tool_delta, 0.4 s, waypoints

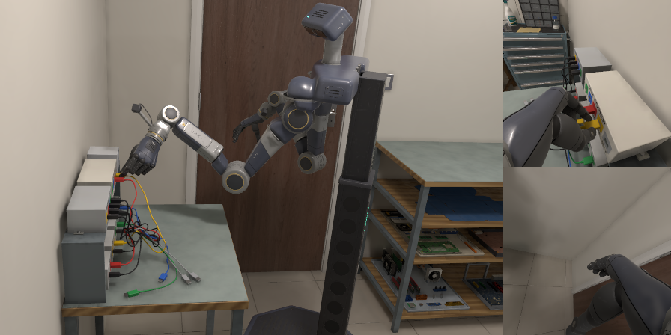R 35 700 2129, 0 100 0, -95 0 30, 96, tips 15 -12 123, 21 106 124, 4 106 125, -13 107 122, -28 104 102. L -353 612 1469, -63 77 -14, -21 0 98, 3, tips 14 -35 124, 15 -60 126, 7 -45 63, -10 -43 56, -22 -42 51. Base. Camera 834, 3 36 93, 100 -8 0

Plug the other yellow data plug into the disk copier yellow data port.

R500501500 L505503507499500501497t507465482i509540478m500500501r500501501l500500500 B500500500
